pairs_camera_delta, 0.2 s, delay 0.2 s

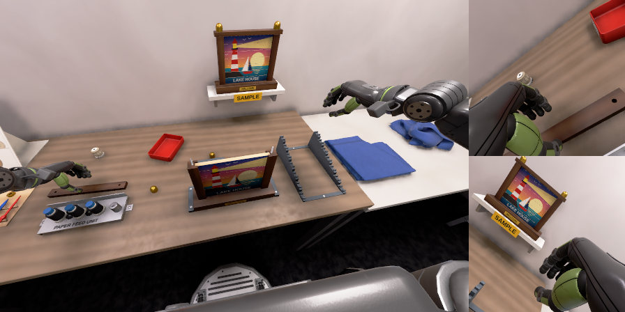R 317 -157 515, -18 24 96, -30 -94 18, 20, tips 15 29 125, 21 65 126, 4 65 126, -12 65 122, -28 66 109. L -567 98 584, 7 62 78, 14 77 -62, 46, tips 15 -17 124, 21 -77 126, 4 -78 125, -13 -78 121, -28 -80 109. Base. Camera 553, 0 -67 -74

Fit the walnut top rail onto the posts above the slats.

R: position x=+0 y=+0 z=+0 grip=-1 thumb thumb_x=+0 thumb_y=+0 thumb_z=+0 index index_x=+0 index_y=+0 index_z=+0 middle middle_x=+0 middle_y=+0 middle_z=+0 ring ring_x=+0 ring_y=+0 ring_z=+0 little little_x=+0 little_y=+0 little_z=+0 | L: position x=+0 y=+6 z=+4 rotation rx=+0.0 ry=+0.2 rz=+0.1 grip=+1 thumb thumb_x=+0 thumb_y=+0 thumb_z=+0 index index_x=+0 index_y=+0 index_z=+0 middle middle_x=+0 middle_y=+0 middle_z=+0 ring ring_x=+0 ring_y=+0 ring_z=+0 little little_x=+0 little_y=+0 little_z=+0 | base forward=+0 left=+0 turn_left=+0.0
